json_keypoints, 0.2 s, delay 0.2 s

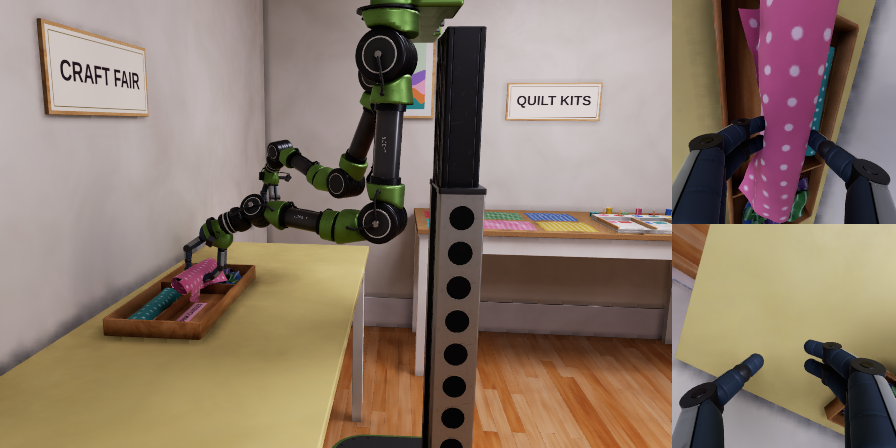R 517 -585 1001, 9 0 -100, -57 82 -5, 44, tips 0 -31 145, 12 30 147, -12 29 147. L 575 110 926, 45 1 -89, 89 -3 45, 40, tips 0 32 145, 12 -25 147, -12 -26 147. Base. Camera 110 1533 1326, 7 -98 -18, -100 -7 1
{"right": {"points": [506.3, -585.6, 1120.4, 534.8, -611.2, 1002.3, 498.5, -558.8, 999.4], "thumb": [0.0, -31.2, 145.5], "index": [11.5, 30.0, 146.8], "middle": [-11.5, 29.5, 146.7]}, "left": {"points": [521.3, 109.4, 1033.4, 602.1, 109.2, 939.6, 548.3, 110.8, 912.6], "thumb": [0.0, 31.9, 145.1], "index": [11.5, -25.1, 147.0], "middle": [-11.5, -25.7, 147.0]}, "base": [0.0, 0.0, 0.000]}

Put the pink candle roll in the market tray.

{"right": {"points": [506.3, -585.6, 1120.4, 535.0, -611.6, 1002.3, 498.2, -558.5, 999.4], "thumb": [0.0, -31.8, 146.2], "index": [11.5, 30.4, 146.8], "middle": [-11.5, 29.8, 146.7]}, "left": {"points": [550.1, 106.2, 1010.7, 633.8, 105.8, 921.8, 595.7, 106.8, 897.4], "thumb": [0.0, 20.6, 142.9], "index": [11.5, -14.9, 144.1], "middle": [-11.5, -16.8, 144.7]}, "base": [-0.1, -0.1, 0.000]}
